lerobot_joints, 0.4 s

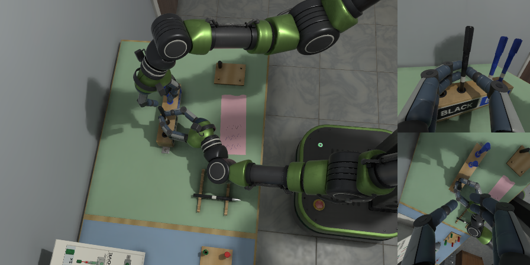R joints -21 43 71 12 -76 162, 712 41 228, 0 -1 -100, -77 -64 0, 22, tips 0 -20 146, 12 19 147, -12 19 147. L joints -5 19 49 107 -59 -28, 723 41 90, 94 -34 2, -34 -94 3, 4, tips 0 11 145, 12 -10 147, -12 -10 146. Torso joints 655. Base. Camera 481 443 1145, 12 -32 -94, -99 -12 -9
{"right_j1.pos": -20.7, "right_j2.pos": 43.3, "right_j3.pos": 70.8, "right_j4.pos": 12.2, "right_j5.pos": -75.9, "right_j6.pos": 161.6, "right_grip.pos": 17, "right_thumb_x.pos": 0.0, "right_thumb_y.pos": -20.2, "right_thumb_z.pos": 145.8, "right_index_x.pos": 11.5, "right_index_y.pos": 18.8, "right_index_z.pos": 146.6, "right_middle_x.pos": -11.5, "right_middle_y.pos": 18.5, "right_middle_z.pos": 146.7, "left_j1.pos": -4.7, "left_j2.pos": 18.6, "left_j3.pos": 48.8, "left_j4.pos": 106.8, "left_j5.pos": -59.2, "left_j6.pos": -27.7, "left_grip.pos": 3, "left_thumb_x.pos": 0.0, "left_thumb_y.pos": 10.9, "left_thumb_z.pos": 145.4, "left_index_x.pos": 11.5, "left_index_y.pos": -9.7, "left_index_z.pos": 146.9, "left_middle_x.pos": -11.5, "left_middle_y.pos": -10.1, "left_middle_z.pos": 146.2, "t1.pos": 655.3, "forward.pos": 0.0, "left.pos": 0.0, "turn_left.pos": 0.0}

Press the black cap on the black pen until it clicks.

{"right_j1.pos": -20.7, "right_j2.pos": 43.3, "right_j3.pos": 70.8, "right_j4.pos": 12.2, "right_j5.pos": -75.9, "right_j6.pos": 161.6, "right_grip.pos": 17, "right_thumb_x.pos": 0.0, "right_thumb_y.pos": -20.8, "right_thumb_z.pos": 145.8, "right_index_x.pos": 11.5, "right_index_y.pos": 19.1, "right_index_z.pos": 146.5, "right_middle_x.pos": -11.5, "right_middle_y.pos": 18.9, "right_middle_z.pos": 146.8, "left_j1.pos": -4.7, "left_j2.pos": 19.2, "left_j3.pos": 47.0, "left_j4.pos": 107.4, "left_j5.pos": -59.5, "left_j6.pos": -28.8, "left_grip.pos": 0, "left_thumb_x.pos": 0.0, "left_thumb_y.pos": -6.0, "left_thumb_z.pos": 137.4, "left_index_x.pos": 11.5, "left_index_y.pos": 4.7, "left_index_z.pos": 140.4, "left_middle_x.pos": -11.5, "left_middle_y.pos": 2.6, "left_middle_z.pos": 140.5, "t1.pos": 655.3, "forward.pos": 0.1, "left.pos": -0.1, "turn_left.pos": 0.0}
